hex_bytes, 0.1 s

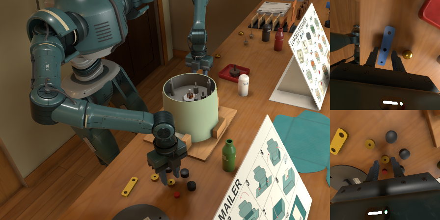R -56 738 643, 0 100 0, 82 0 57, 34. L 83 743 1194, -1 100 1, 86 1 -51, 37. Base. Camera 761, -6 60 80, 100 10 0

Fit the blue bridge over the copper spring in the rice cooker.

80080083E800800800AFB8018008407EA7ED81CA8B800800800
